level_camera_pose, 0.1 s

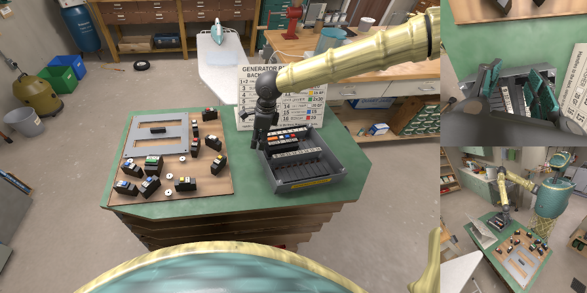R 148 553 532, 0 100 0, 25 0 97, 54. Base. Head -1 48. Camera 1565, 0 74 67, 100 0 0
R537638383500600500525500597054 B500500500 E500500

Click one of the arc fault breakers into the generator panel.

R522639377500600500540500592054
